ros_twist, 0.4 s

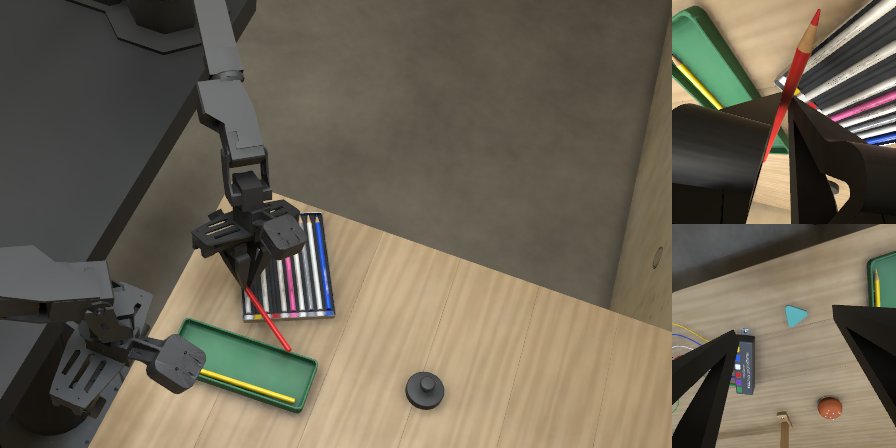R 337 -271 192, -2 -3 -100, 3 100 -3, 66. L 406 -5 61, 20 -35 -92, 59 79 -18, 6. Camera 640 -673 1212, -11 57 -81, 94 33 11

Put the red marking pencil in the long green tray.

right_twist: {linear: {x: 0.000, y: 0.000, z: 0.000}, angular: {x: 0.00, y: 0.00, z: 0.00}}
right_gripper: {position: 0.066}
left_twist: {linear: {x: 0.013, y: -0.185, z: -0.021}, angular: {x: -0.26, y: 0.14, z: 1.07}}
left_gripper: {position: 0.002}
